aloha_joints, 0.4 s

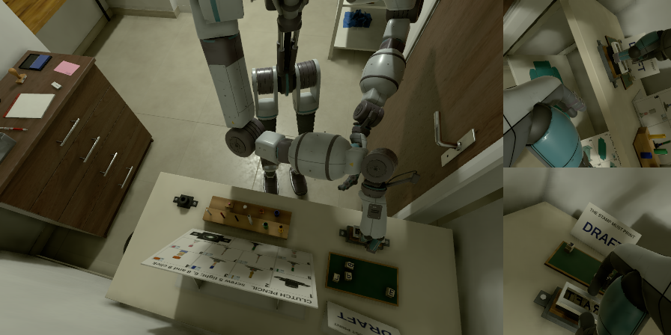R joints 30 1 -54 99 -22 -95 72, 575 157 42, 11 4 -99, 93 -36 9, 16, tips 24 32 133, 26 83 135, 9 56 79. L joints -31 35 -15 122 39 -7 84, 327 121 14, 36 -92 -15, -79 -38 47, 119, tips 21 14 152, 30 -130 154, 6 -130 154. Torso joints 557. Base. Camera 725 -146 890, -46 -4 -89, 10 99 -10
[-0.534, 0.614, -0.259, 2.133, 0.678, -0.130, 1.472, 1.00, 0.021, 0.014, 0.152, 0.030, -0.130, 0.154, 0.006, -0.130, 0.154, 0.528, 0.012, -0.940, 1.733, -0.390, -1.655, 1.248, 0.14, 0.024, 0.032, 0.133, 0.026, 0.083, 0.135, 0.009, 0.056, 0.079, 0.557, 0.000, 0.000, 0.000]

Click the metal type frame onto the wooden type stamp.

[-0.534, 0.614, -0.259, 2.132, 0.679, -0.129, 1.472, 1.00, 0.021, 0.013, 0.152, 0.030, -0.130, 0.154, 0.006, -0.130, 0.154, 0.524, 0.012, -0.941, 1.724, -0.393, -1.644, 1.254, 0.01, 0.024, 0.036, 0.132, 0.027, 0.077, 0.134, 0.009, 0.056, 0.079, 0.557, 0.000, 0.000, 0.000]
